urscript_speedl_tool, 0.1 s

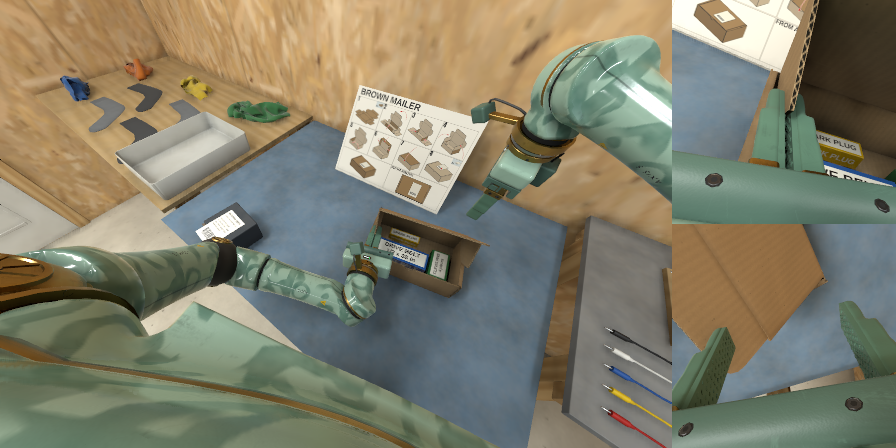R 284 313 296, 5 99 14, 63 -14 77, 80. L 108 492 339, 34 11 93, 94 -8 -34, 2. Base. Camera 600, 0 80 59, 100 0 0

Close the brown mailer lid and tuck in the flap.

speedl(in_tool([0.122, -0.040, 0.087, 0.46, -0.09, -0.54]), a=5) # right
rq_move(69) # right
speedl(in_tool([0.000, 0.000, 0.000, 0.00, 0.00, 0.00]), a=5) # left
rq_move(255) # left
set_base([0.000, 0.000, 0.00])
